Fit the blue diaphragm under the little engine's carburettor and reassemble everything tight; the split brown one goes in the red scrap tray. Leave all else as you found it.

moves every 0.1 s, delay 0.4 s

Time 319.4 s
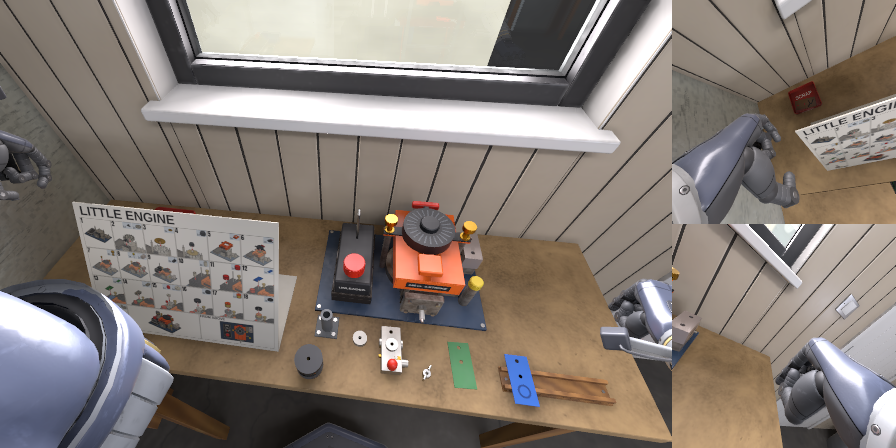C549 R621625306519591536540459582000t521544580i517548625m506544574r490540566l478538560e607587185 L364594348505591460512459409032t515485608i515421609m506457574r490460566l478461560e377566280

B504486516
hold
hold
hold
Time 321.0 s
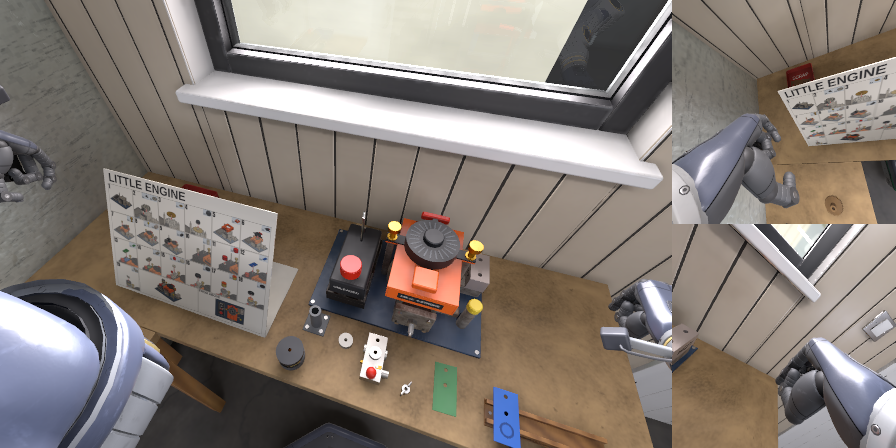C549 R621625306519591536540459582000t521544580i517548625m506544574r490540566l478538560e611587187 L369596346504592460507460409033t515486609i515420610m506457574r490460566l478461560e379569274

L552511486502513497500e504520493
L552511486502513497500e504517494
L552511486502514497500
L552511486502514496500
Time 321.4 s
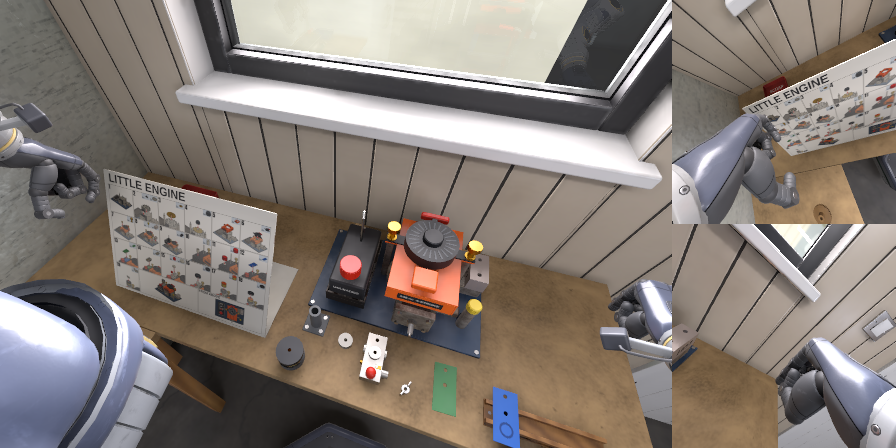C549 R621625306519591536540459582000t521544580i517548625m506544574r490540566l478538560e611587187 L390600341499593463489463408033t515486609i515419610m506457574r490460566l478461560e380578268

L552511486502513496500
L552512486502513497500e507516504
L552513487502514497500e506512506
L551513487502514497500
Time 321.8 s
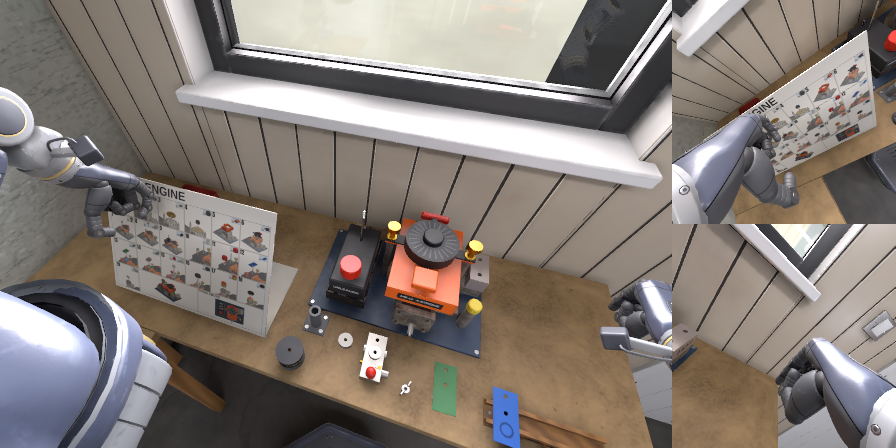C549 R621625306519591536540459582000t521544580i517548625m506544574r490540566l478538560e611587187 L412605335496594466469467411033t515486609i515419610m506457574r490460566l478461560e382586267

L551513487502514497500
L551514487502514497500
L551515488502514496500
L550515488502515496500e512512518
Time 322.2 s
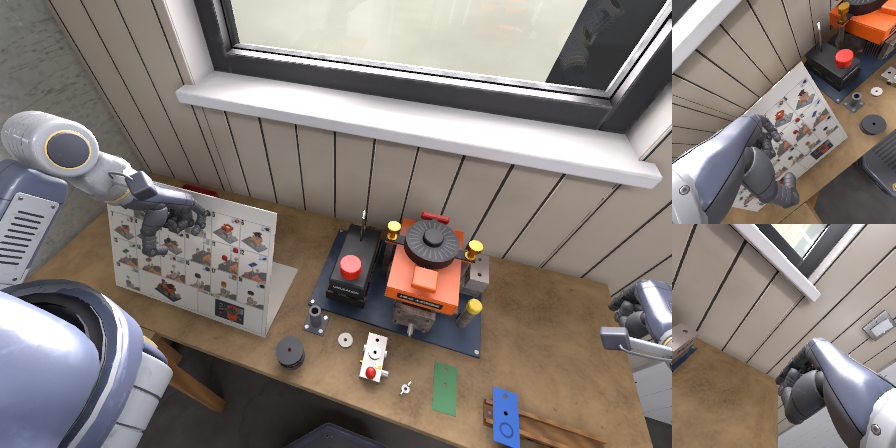C549 R621625306519591536540459582000t521544580i517548625m506544574r490540566l478538560e611587187 L435611330493595470450471419033t515486609i515419610m506457574r490460566l478461560e385592270

L550515488503515497500e512510521
L550515488503514497500e515511523
L551514488503514496500e518511525
L551514487503515496500
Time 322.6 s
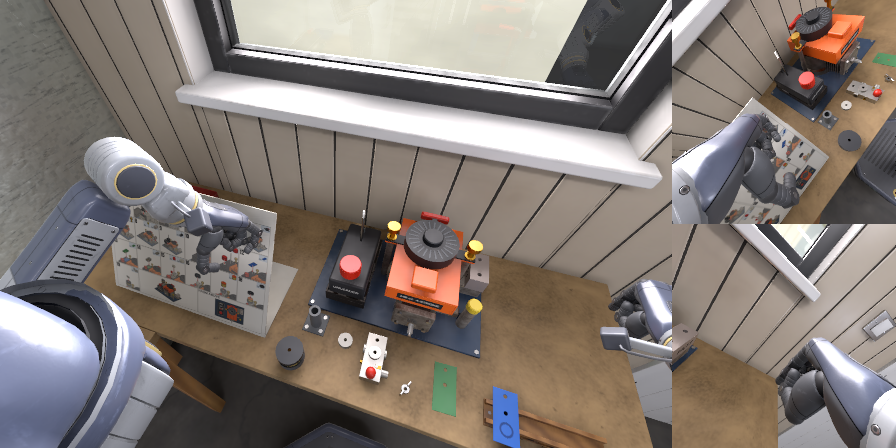C549 R621625306519591536540459582000t521544580i517548625m506544574r490540566l478538560e611587187 L458618324491596475432476431033t515486609i515419610m506457574r490460566l478461560e391599277

L550515487502515497500
L550515486502514497500
L549515485503513497500
L549515484503513497500
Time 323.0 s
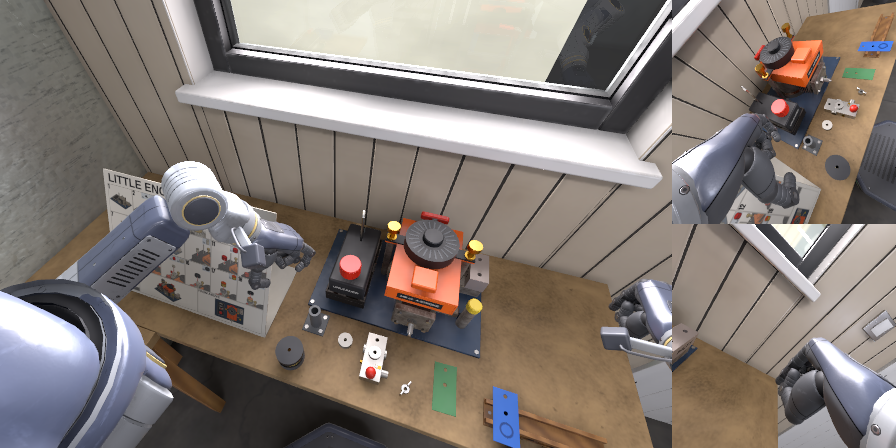C549 R621625306519591536540459582000t521544580i517548625m506544574r490540566l478538560e611587187 L480624319491598481417482448033t515486609i515419610m506457574r490460566l478461560e398603288

L549514482502513497500e532506524
L548514481502512497500e533504523
L547514481502512496500
L547514480502512497500
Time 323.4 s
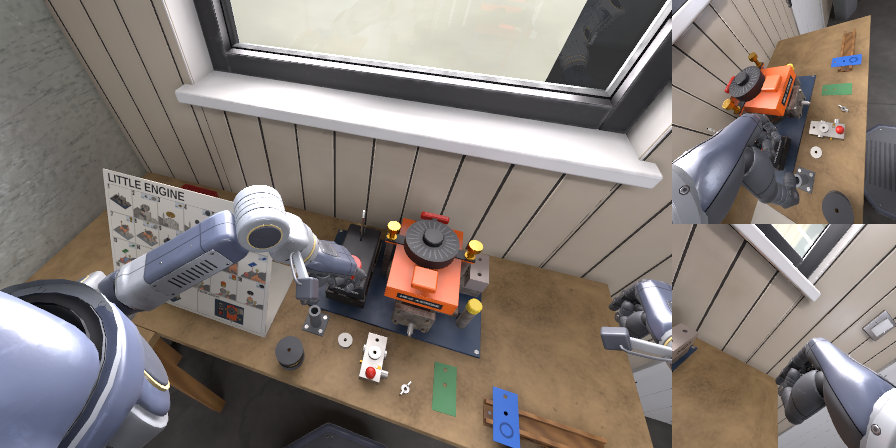C549 R621625306519591536540459582000t521544580i517548625m506544574r490540566l478538560e611587187 L502631313490599486407486466033t515486609i515419610m506457574r490460566l478461560e411607300

L547514480502511497500
L548514479502511497500
L547514480502511497500e542500512
L547514481502511496500e542497510
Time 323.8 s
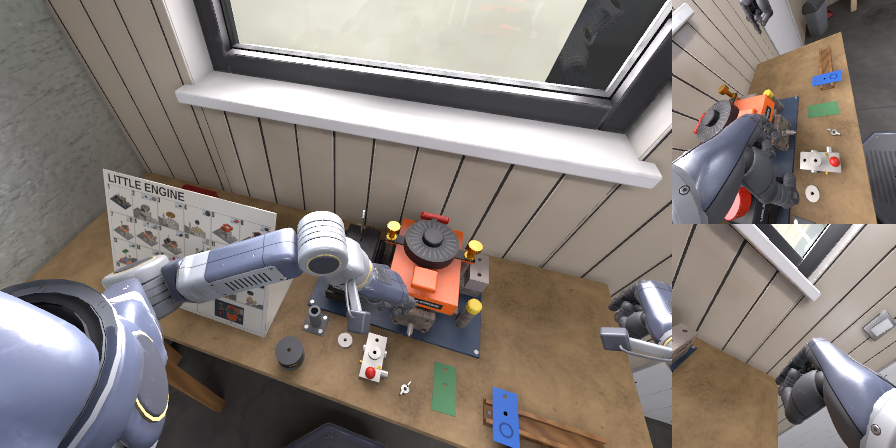C549 R621625306519591536540459582000t521544580i517548625m506544574r490540566l478538560e611587187 L523638305492599490402490484033t515486609i515419610m506457574r490460566l478461560e428609310

L547514481502512496500e543496507
L547514480502512497500e545496503
L547514481502511497500e545495500
L547513481502511496500e545493498
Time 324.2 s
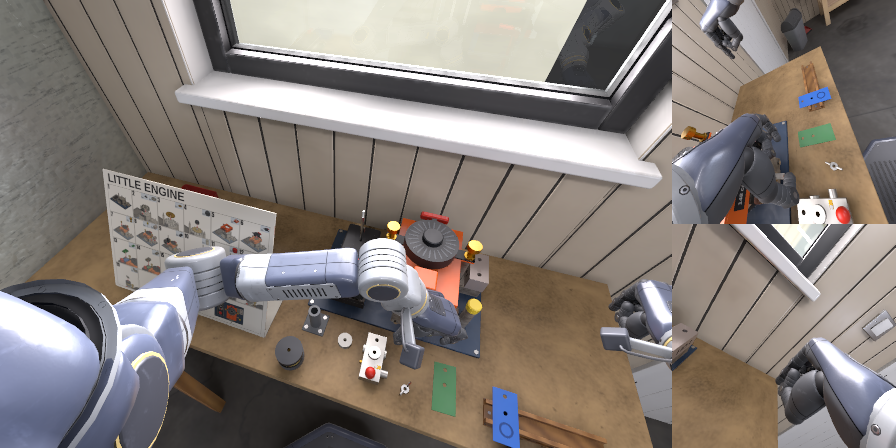C549 R621625306519591536540459582000t521544580i517548625m506544574r490540566l478538560e610587187 L544644295494600494400494501033t515486609i515419610m506457574r490460566l478461560e447609315

L546513482502511496500
L543511484502510497500
L533508487502508497500
L522505492501505497500
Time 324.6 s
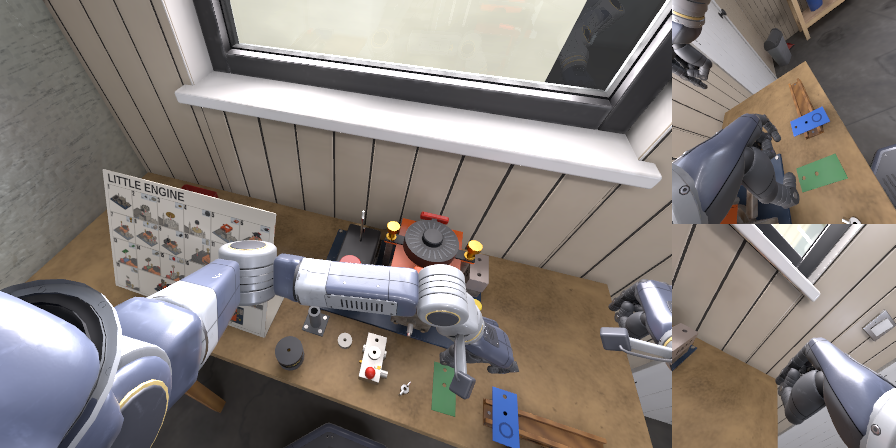C549 R621625306519591536540459582000t521544580i517548625m506544574r490540566l478538560e610587187 L565651286496600497402497519033t515486609i515419610m506457574r490460566l478461560e467607315

L510502497
hold
L499499501
L499499501500500500500
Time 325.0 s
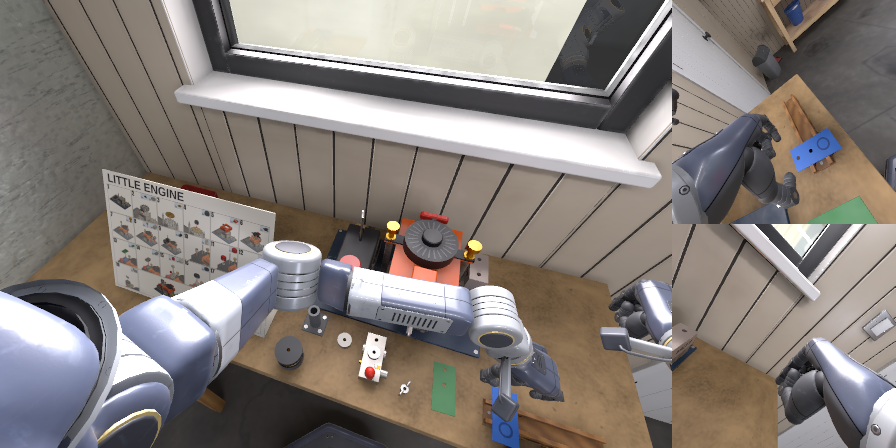C549 R621625306519591536540459582000t521544580i517548625m506544574r490540566l478538560e610587187 L580656280499600500405499531033t515486609i515419610m506457574r490460566l478461560e481604311

hold
hold
hold
hold
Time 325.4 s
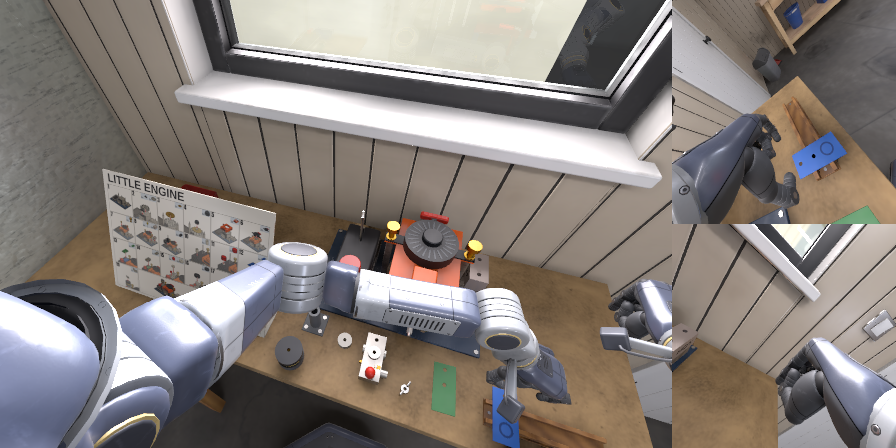C549 R621625306519591536540459582000t521544580i517548625m506544574r490540566l478538560e610587187 L581656280500600500405500531033t515486609i515419610m506457574r490460566l478461560e482604311

hold
hold
L498499500
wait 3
Le501492506
Le504481512
Le506474515
Le507472514
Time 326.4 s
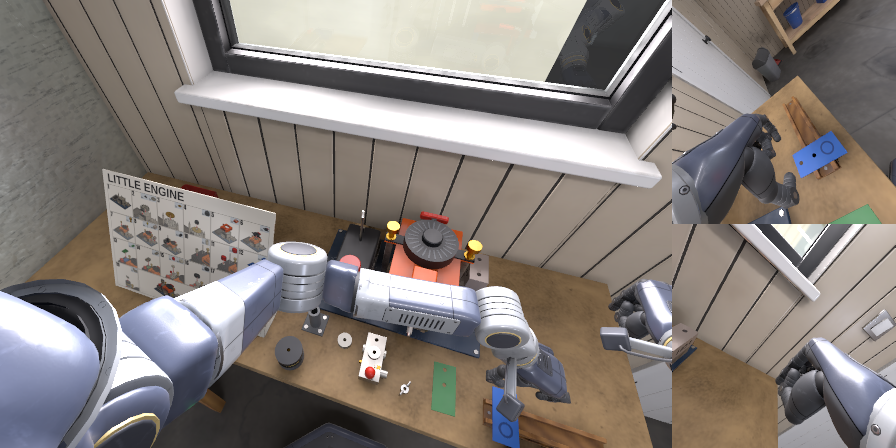C549 R621625306519591536540459582000t521544580i517548625m506544574r490540566l478538560e610587187 L581656280500600500405500532033t515486609i515419610m506457574r490460566l478461560e482604311

Le508471512
Le509470510
L498499499e510470508
Le509475505
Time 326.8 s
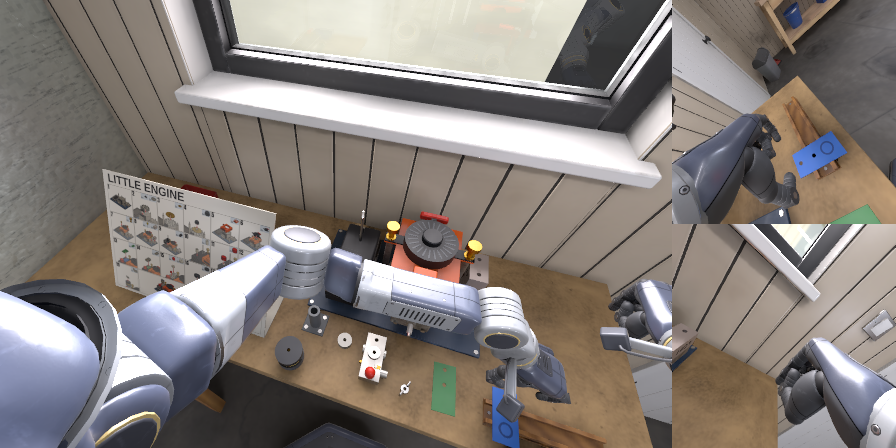C549 R621625306519591536540459582000t521544580i517548625m506544574r490540566l478538560e610587187 L581656280500600500405500532033t515486609i515419610m506457574r490460566l478461560e484594317

hold
hold
hold
hold
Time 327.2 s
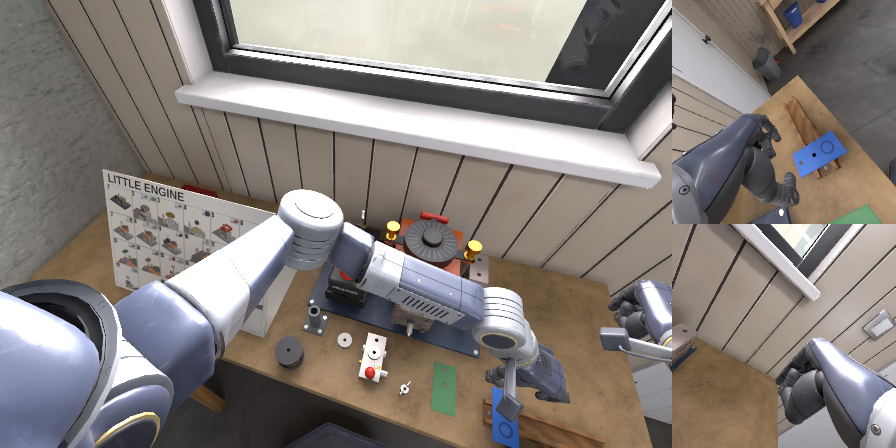C549 R621625306519591536540459582000t521544580i517548625m506544574r490540566l478538560e610587187 L581656280500600500405500532033t515486609i515419610m506457574r490460566l478461560e488582320

L499509499
L499520499
L498527498500501499500e503514493
L498529498e503514492
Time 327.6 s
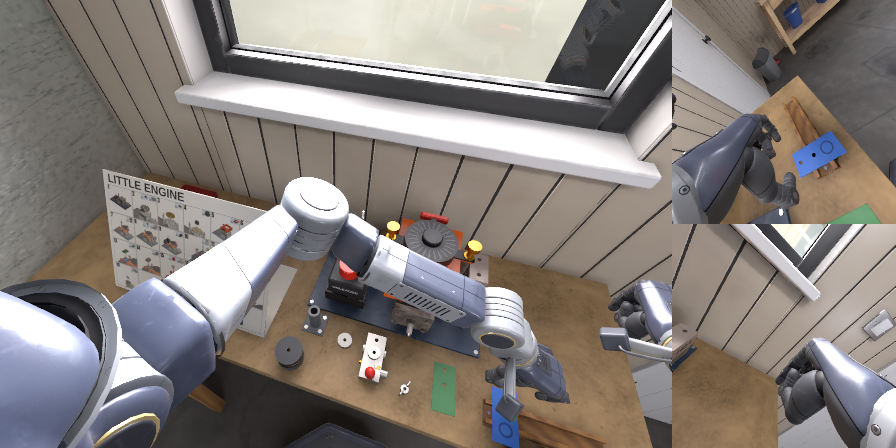C549 R621625306519591536540459582000t521544580i517548625m506544574r490540566l478538560e610587187 L581656280500600500405500532033t515486609i515419610m506457574r490460566l478461560e488581320

L498524499
L498516499
L499508499
hold
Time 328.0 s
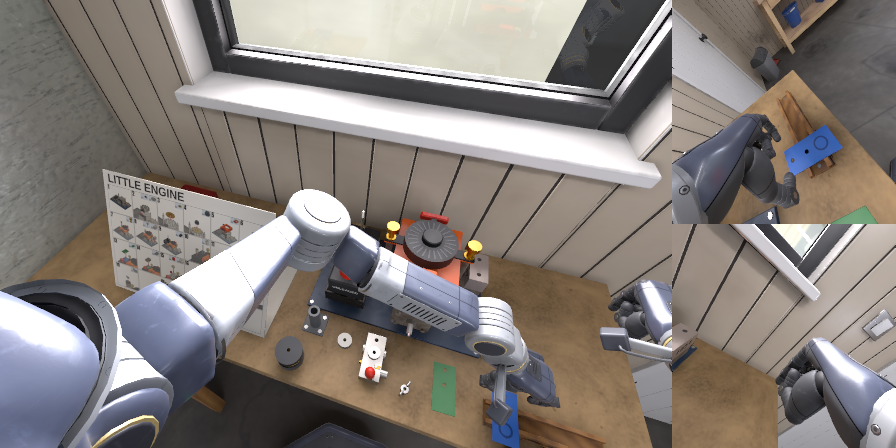C549 R621625306519591536540459582000t521544580i517548625m506544574r490540566l478538560e610587187 L581667280500600500405500532033t515486609i515419610m506457574r490460566l478461560e489587317

hold
Lt501496497i501505497
Lt501493498i500504499
Lt500496499i500504499r500500499l501500499
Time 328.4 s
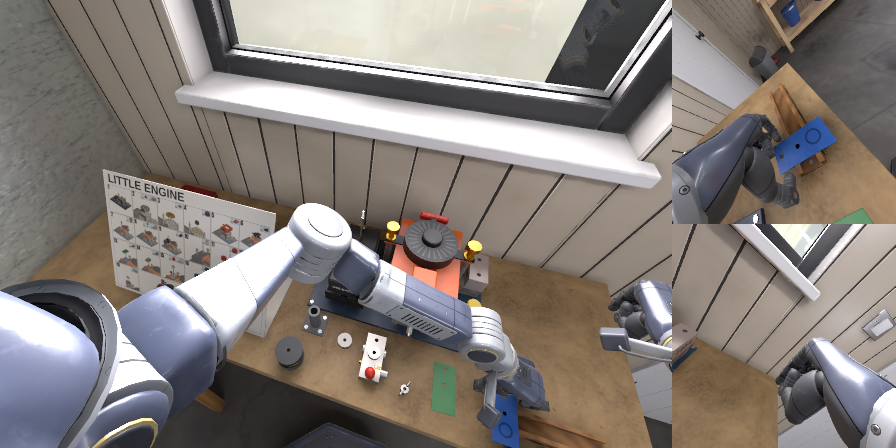C549 R621625306519591536540459582000t521544580i517548625m506544574r490540566l478538560e610587187 L581672280500600500405500532033t515486609i515419610m506457574r490460566l478461560e489590316

Lt500499499i500501499r500500501l501500500
Lt501496499i501502499
Li501506499r500500501
hold
Lt499499499i500504499r500500499
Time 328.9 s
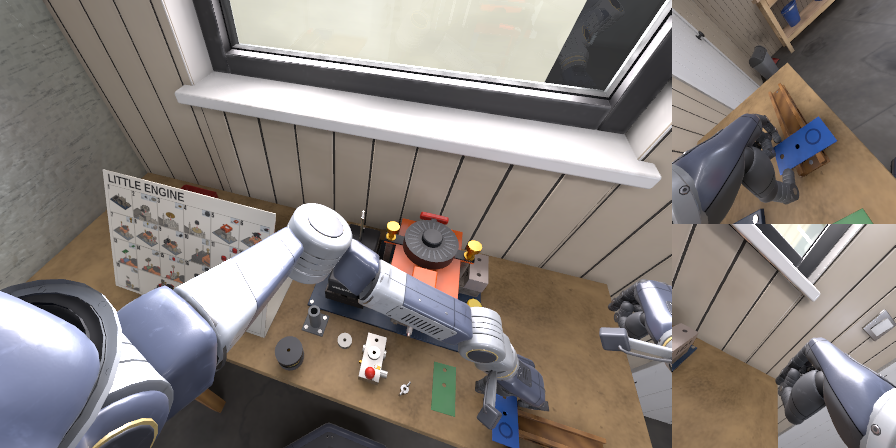C549 R621625306519591536540459582000t521544580i517548625m506544574r490540566l478538560e610587187 L581671280500600500405500532026t516481607i516424609m506457574r490460565l479461559e489590316

Lt500494498i501507497m500500497r500500497l500500498
Lt500489497i502511496
Lm500500497r500500497l501500497
Lt501488497m500500497r500500497l501499497
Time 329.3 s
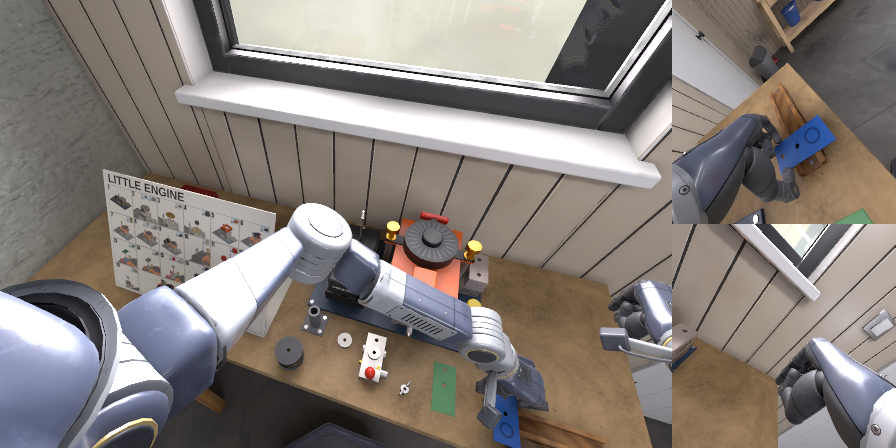C549 R621625306519591536540459582000t521544580i517548625m506544574r490540566l478538560e610587187 L581671280501600500405501532025t517481607i516425608m506457574r490460566l479461560e489590316

Li501511496m500500497
Lm500500497r500500497l500500498
Lm500500497r500500497l500500498
hold
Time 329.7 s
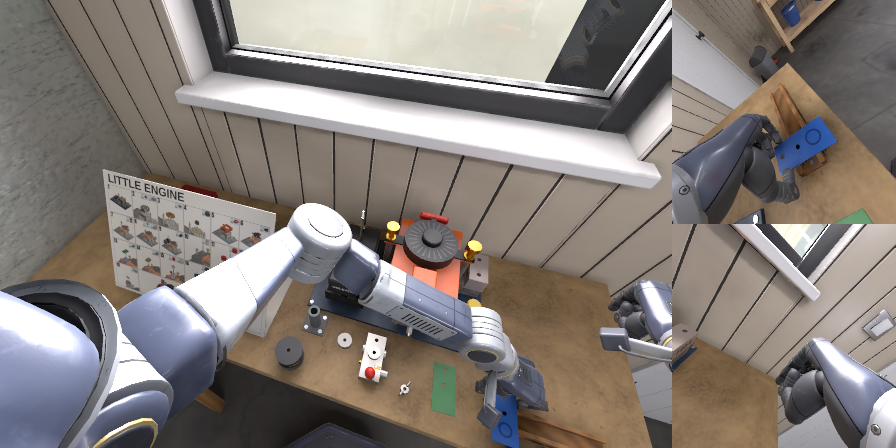C549 R621625306519591536540459582000t521544580i517548625m506544574r490540566l478538560e610587187 L581671280500600500405500532025t517481607i517426608m506457571r490460563l479461557e489590316

L499496500t500488496m500500497r500499497l500499498
L499493500
L499489499
L499487499i502512496m500499498r500499498l500499498
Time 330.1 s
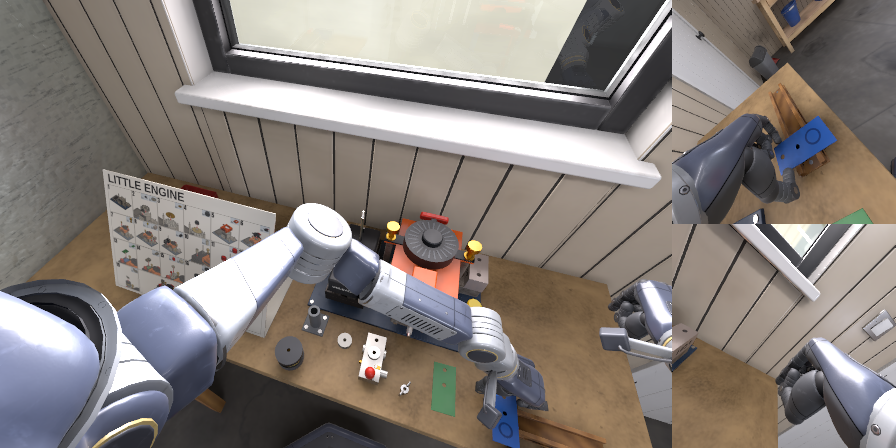C549 R621625306519591536540459582000t521544580i517548625m506544574r490540566l478538560e610587187 L581671280500600500405500532025t517481607i516425608m506456567r490460560l479460554e489590316

L499486500
L499487499
L499491500r499498499
hold
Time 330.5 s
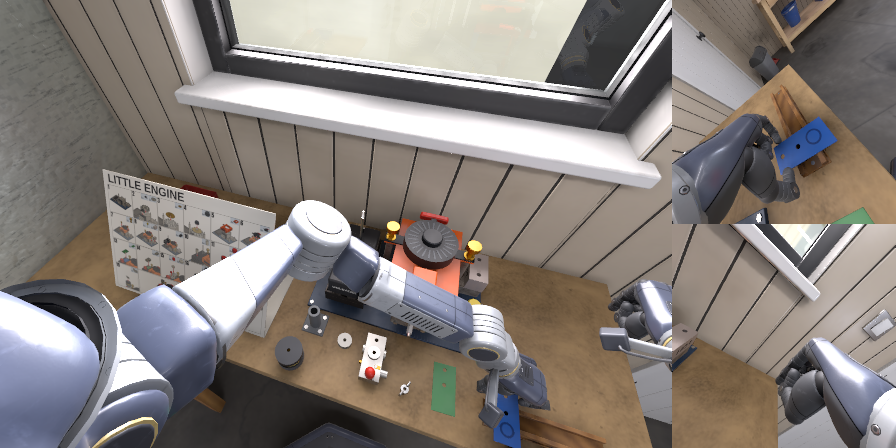C549 R621625306519591536540459582000t521544580i517548625m506544574r490540566l478538560e610587187 L581668280501600500405501532025t517480607i516425608m506456564r490459557l478459552e489588317

hold
hold
hold
L493492504e496492506
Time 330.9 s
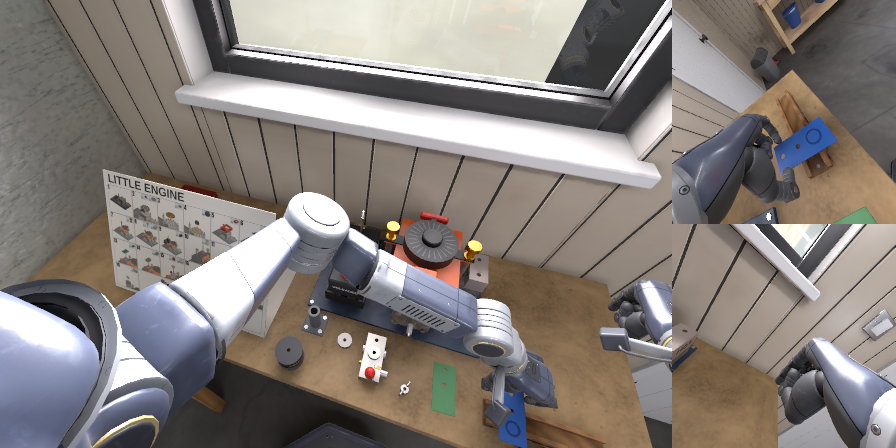C549 R621625306519591536540459582000t521544580i517548625m506544574r490540566l478538560e610587187 L581664280501600500405501532025t517480607i516425608m506455563r490458556l478459551e489586318

L487482510
L480472517
L475465521
L472461524e468478519
L472461525e467476517
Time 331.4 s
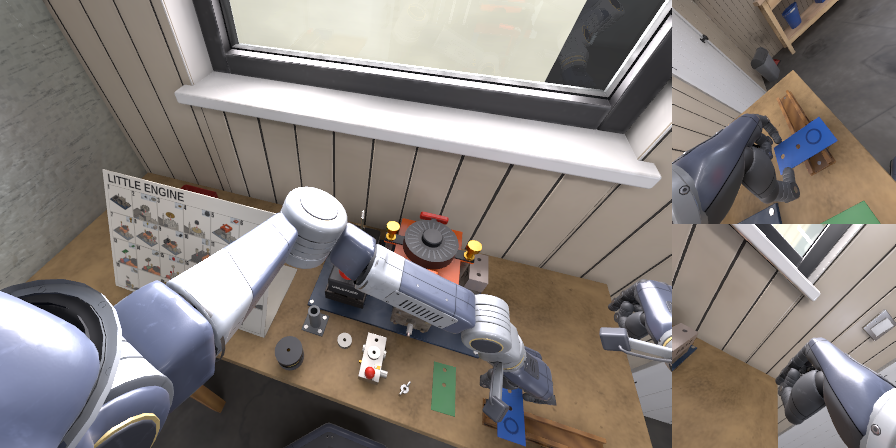C549 R621625306519591536540459582000t521544580i517548625m506544574r490540566l478538560e610587187 L578660282501600500405500532025t517480607i516425608m506455563r489457556l478459551e486583321

L472461525
L472461524
L472461524
L472461525e468482505
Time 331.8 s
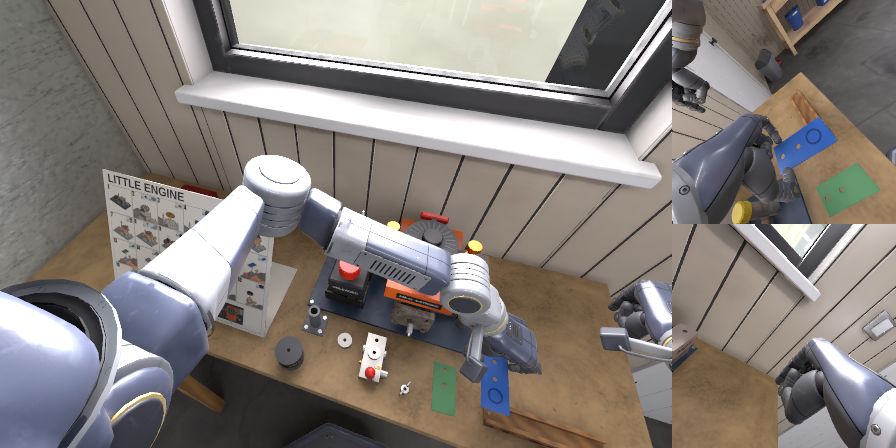C549 R621625306519591536540459582000t521544580i517548625m506544574r490540566l478538560e610587187 L568644293501600500405501532025t517480607i516425608m506455563r489457556l478459551e472574329

L472460525e469481503
L472460524e469484501
Re501500500 L472461524e470486499
L472461525e473487498
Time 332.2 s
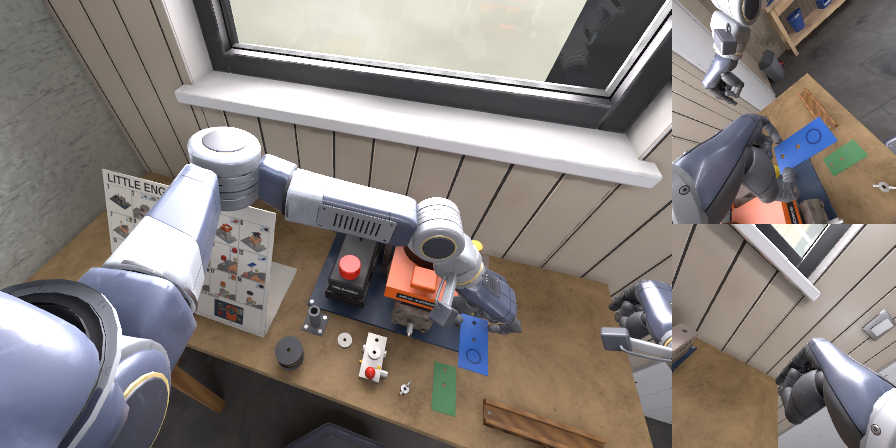C549 R621625306519591536540459582000t521544580i517548625m506544574r490540566l478538560e610587187 L556627304501600500405501532025t517480607i516425608m506455563r489457556l478459551e456566333

L472462526e474487496
L471463527e475488495
L471468531e479492495
L471475535e481497495
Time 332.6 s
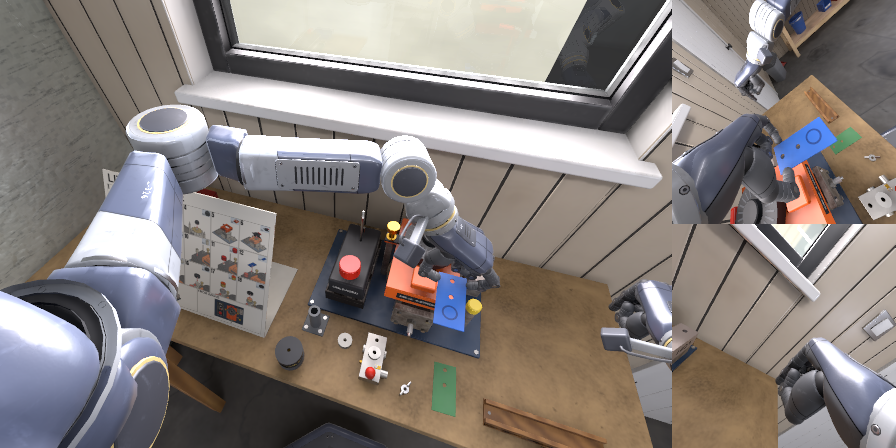C549 R621625306519591536540459582000t521544580i517548625m506544574r490540566l478538560e610587187 L544610315501600500405501532025t517480607i516425608m506455563r489457556l478459551e442560333

L472487541e486500496
L474501544500500501500
L478514545
L483523543
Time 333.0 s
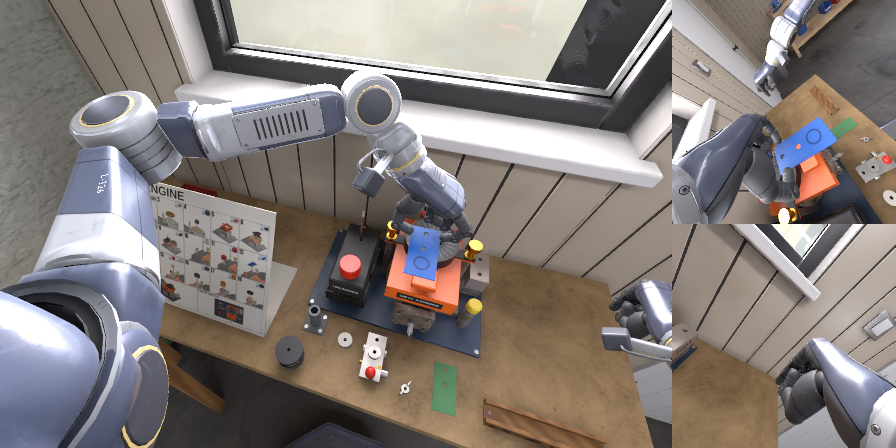C549 R621625306519591536540459582000t521544580i517548625m506544574r490540566l478538560e611587187 L532596329501600500405501532025t517480607i516425608m506455563r489457556l478459551e432556331

L486530541e505517501
L488533539e509515502
L489533537e512516502
L489531534t499489497e515515503
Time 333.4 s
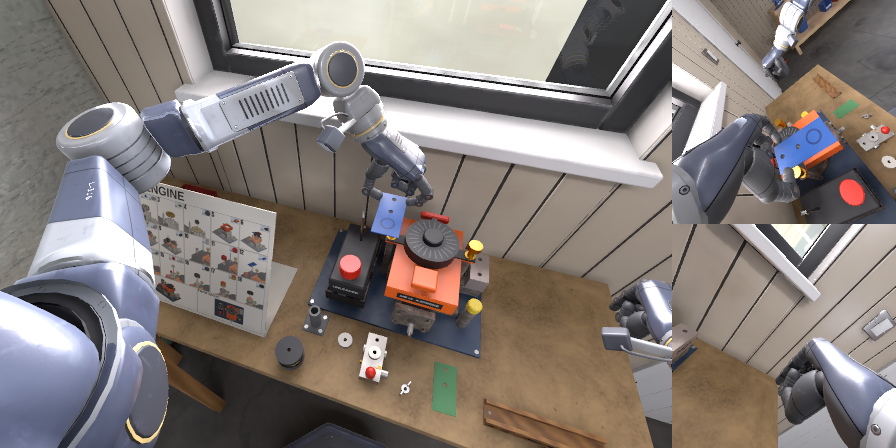C549 R621625306519591536540459582000t521544580i517548625m506544574r490540566l478538560e611586187 L523601349500600500405500532025t517480607i516425608m506455563r489457556l478459551e429561330

L492525526e514509503
L494518517e512507503
L497511508
L498508502
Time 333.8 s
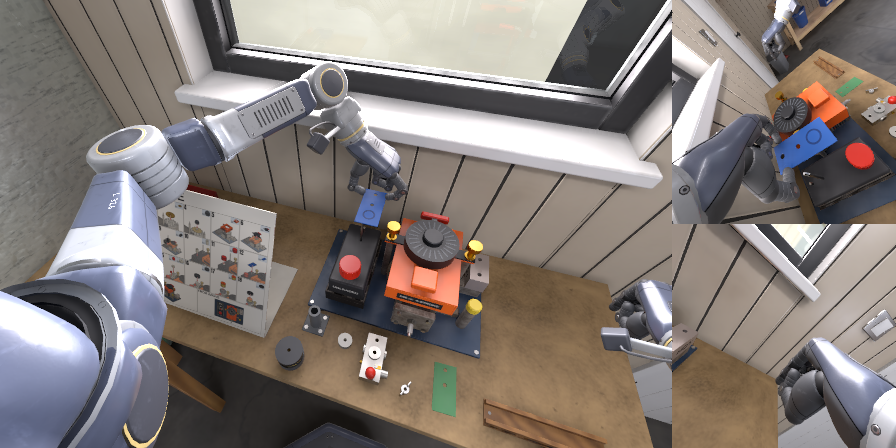C549 R621625305519591536540459582000t521544580i517548625m506544574r490540566l478538560e610587186 L518615366500600499405500532025t517480607i516425608m506455563r489457556l478459551e434568331

hold
hold
hold
hold
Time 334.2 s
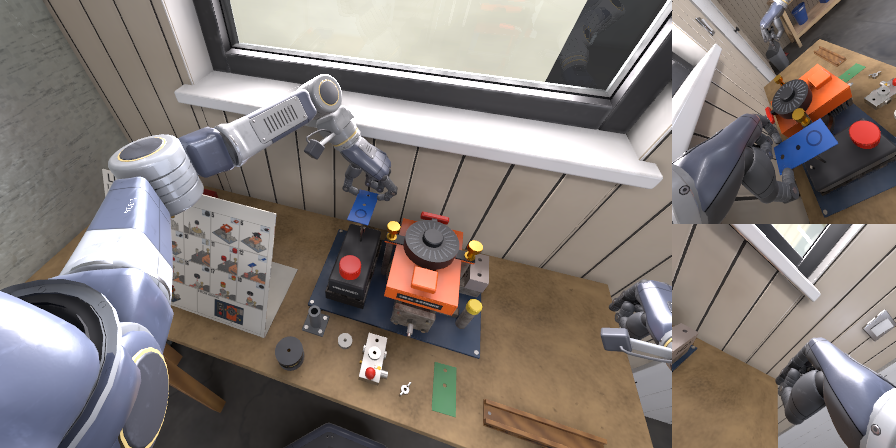C549 R621625305519591536540459582000t521544580i517548625m506544574r490540566l478538560e610587186 L517622371500600500405500532025t516481607i516425608m506455563r489457556l478459551e437571331

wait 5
L500500499
hold
hold
L499499499
hold
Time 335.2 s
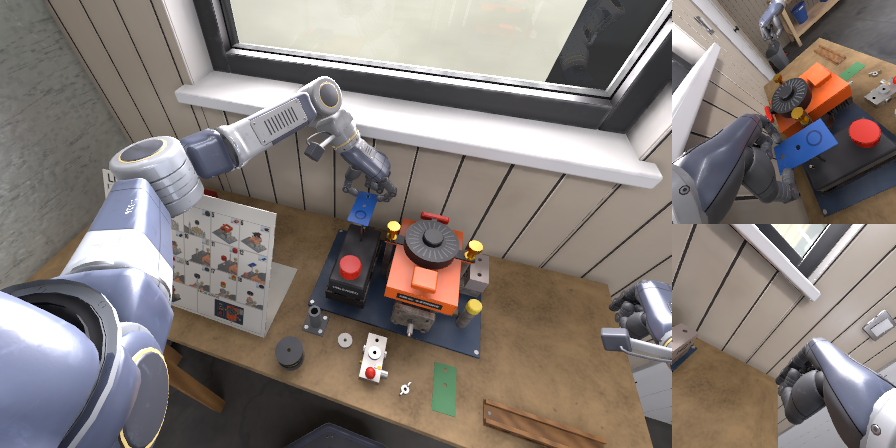C549 R621625305519591536540459582000t521544580i517548625m506544574r490540566l478538560e610587186 L517622371500600500405500532025t516481607i516425608m506455563r489457556l478459551e437571331

L499500499
L499504498500499500500
L499509497500497500500
hold
L498502499
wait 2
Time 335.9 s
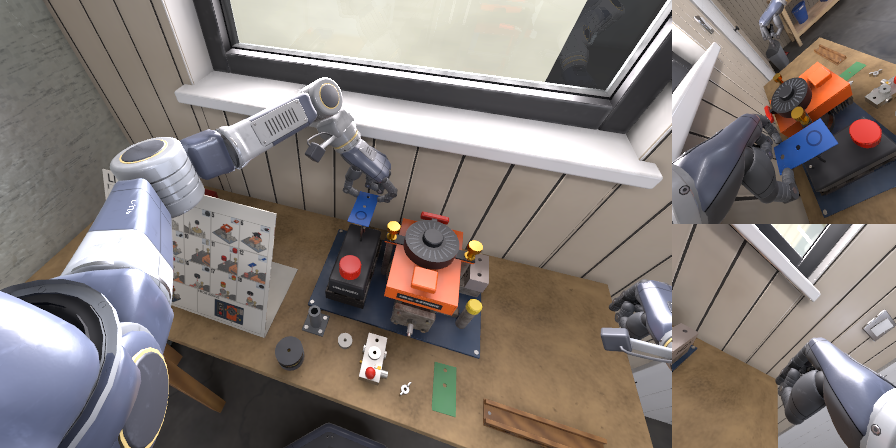C549 R621625305519591536540459582000t521544580i517548625m506544574r490540566l478538560e610587186 L517623370500600500405500531025t516481607i516425608m506455563r489457556l478459551e436572331

hold
hold
hold
hold
L498499499
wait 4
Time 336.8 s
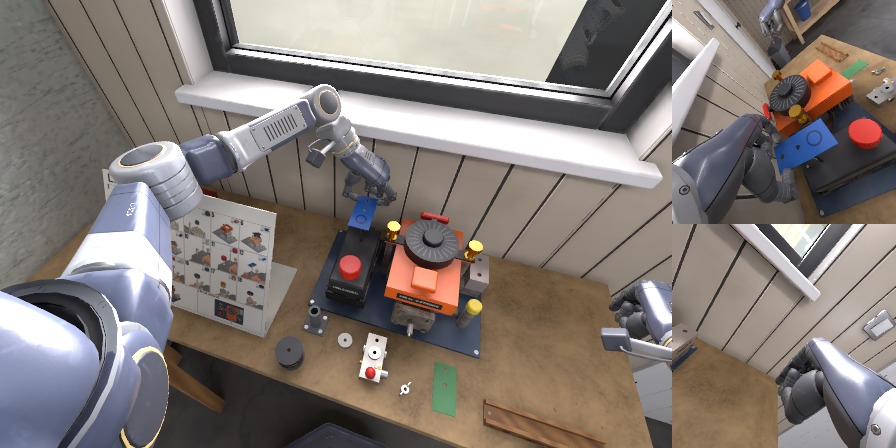C549 R621625305519591536540459582000t521544580i517548625m506544574r490540566l478538560e610587186 L517625370500600500405500530025t516481607i516425608m506455563r489457556l478459551e436573330

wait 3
L499500499
L499502499
L499504499
L499506499
L499508499
L499509499t502488497
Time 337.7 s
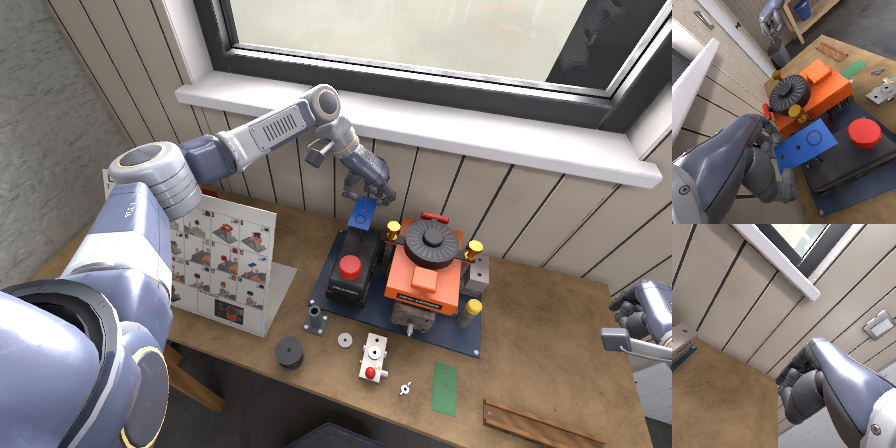C549 R621625305519591536540459582000t521544580i517548625m506544574r490540566l478538560e610587186 L517625370500600500405500530025t516481607i516425608m506455563r489457556l478459551e435573330

L500509499
L500508499
L499505499
hold
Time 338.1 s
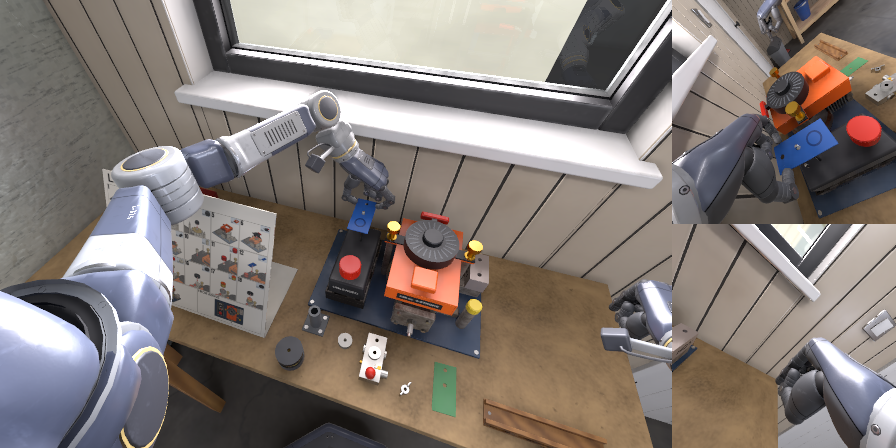C549 R621625305519591536540459582000t521544580i517548625m506544574r490540566l478538560e610587186 L517628370500600500405500530025t516481607i516425608m506455563r489457556l478459551e436574330

hold
hold
L499510499e501502499
L499520499e504508499
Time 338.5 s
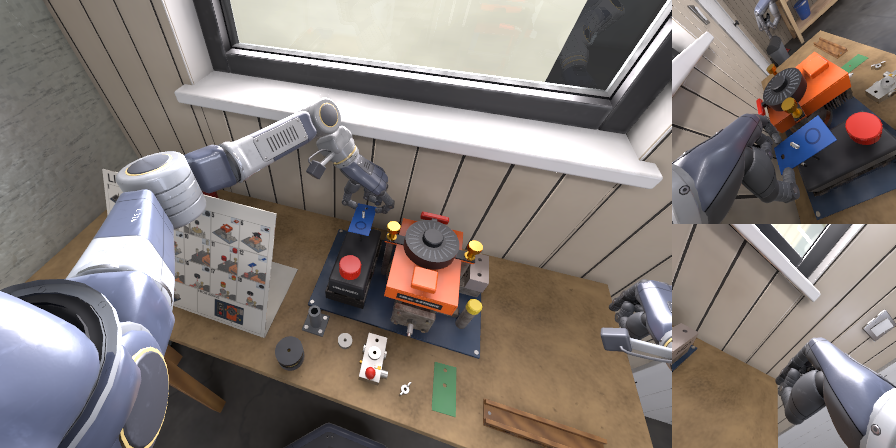C549 R621625305519591536540459582000t521544580i517548625m506544574r490540566l478538560e610587186 L517631370500600500405500530025t517481607i516425608m506455563r489457556l478459551e436576330

L500526499t500490497i501509497e504511497
L499526500t499505501i499494503m500501511r501503510l501502509
L499523499t499507502
L499512499
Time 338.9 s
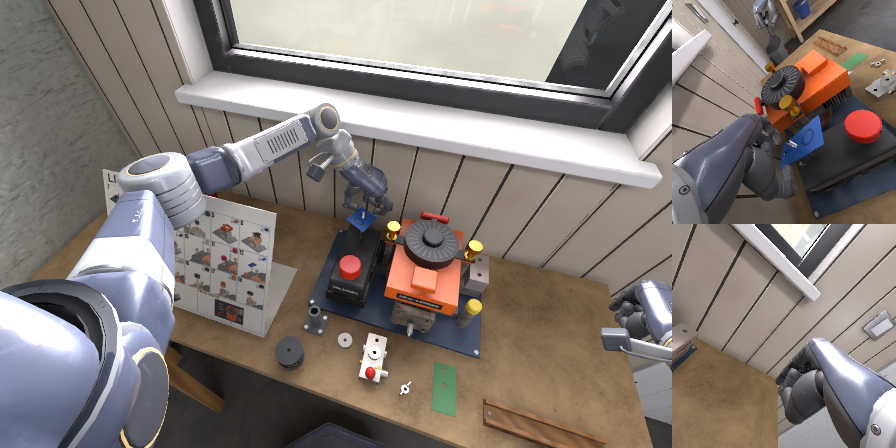C549 R621625305519591536540459582000t521544580i517548625m506544574r490540566l478538560e611587187 L517635370500600500405500530010t518471605i518436604m506455563r489457556l478459551e437578330

Lr500500502l500500502
Lm500500501r500500501
L499499499t500503500i499498500
L499493499t499508501i499492500
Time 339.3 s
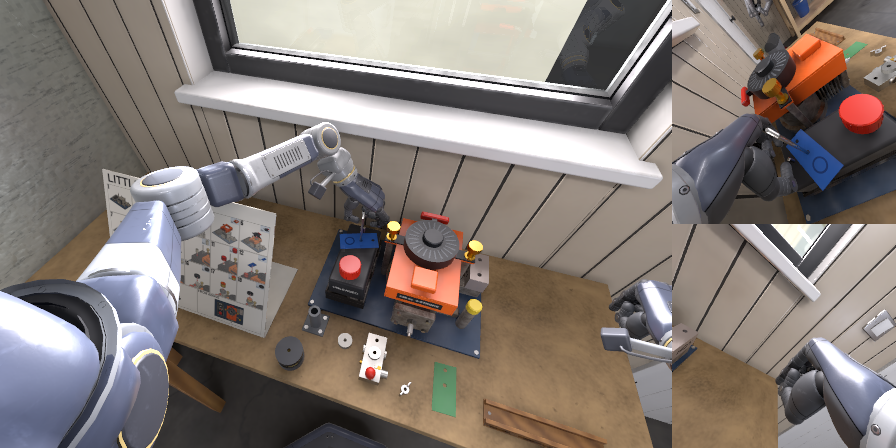C549 R621625305519591536540459582000t521544580i517548625m506544574r490540566l478538560e610587186 L517645370500600500405500530017t517475606i517430607m506457573r490460565l479461559e438582329

L499484499
L499472499
L499463499t500502500
L499458499e497478505
L499457499e498476505
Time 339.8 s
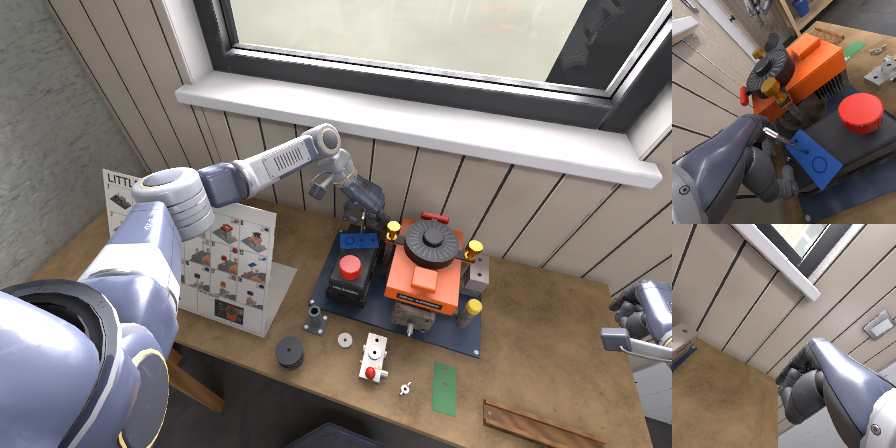C549 R621625305519591536540459582000t521544580i517548625m506544574r490540566l478538560e610587186 L517643370500600500405500530025t516480607i516425607m506457574r490460566l479461559e438581329

L498464498500496500500e495481503
L498473498500490500500
L497484498500485500500
L496493497500483499500
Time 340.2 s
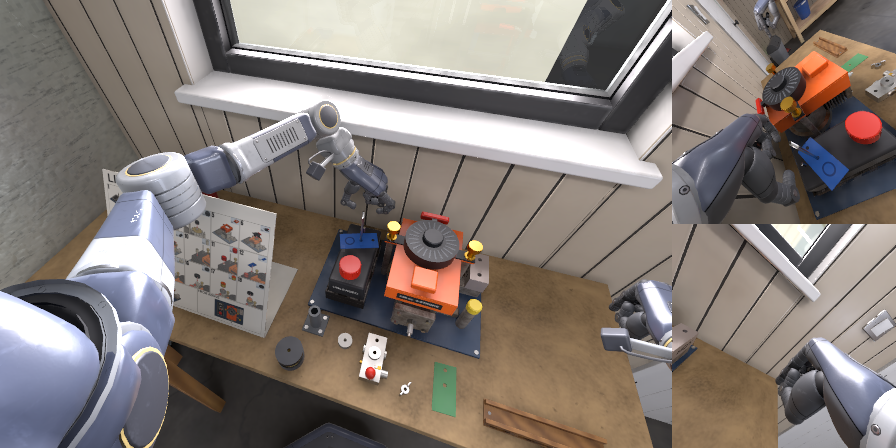C549 R621625305519591536540459582000t521544580i517548625m506544574r490540566l478538560e611587186 L517627370500600500405500530029t516484607i516422607m506457574r490460566l479461559e435572330

L496498496499482499500
L496500497499482500500e485494495
L497500497500482500500e487491496
L497500497501482500500
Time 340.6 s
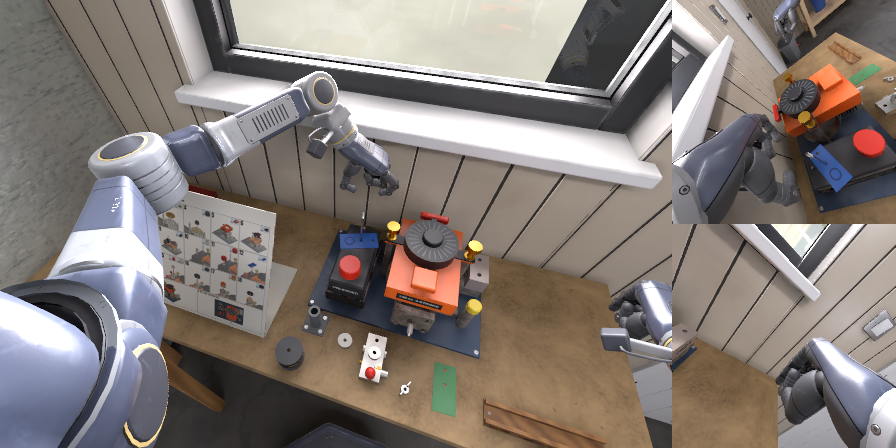C549 R621625305519591536540459582000t521544580i517548625m506544574r490540566l478538560e610587187 L516617370500600500401500514029t516484607i516422607m506457574r490460566l479461559e428569329

L496500497500482500500
L496500497500482500500
L497500497500482500500e492484497
L497501497500482500500
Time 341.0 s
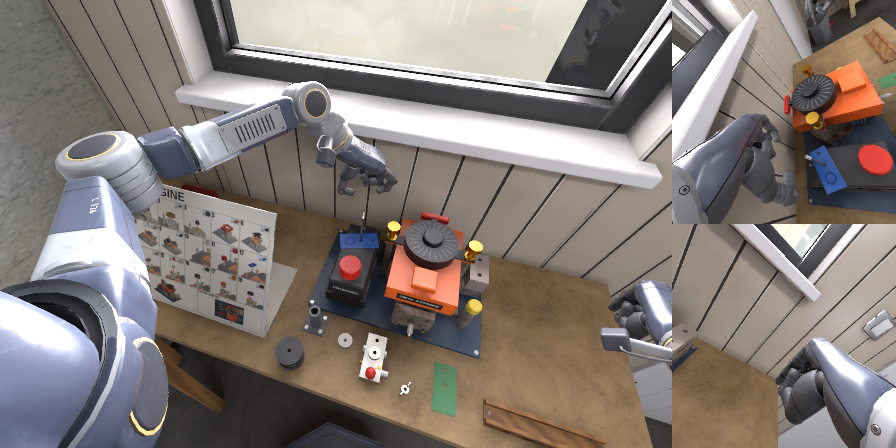C549 R621625305519591536540459582000t521544580i517548625m506544574r490540566l478538560e611587186 L515617369500600500401500486029t516484607i516422607m506457574r490460566l479461559e422566327

L496500497500482500500
L497500497500482499500
L497500497500482500500
L496500497500481500500e502484500
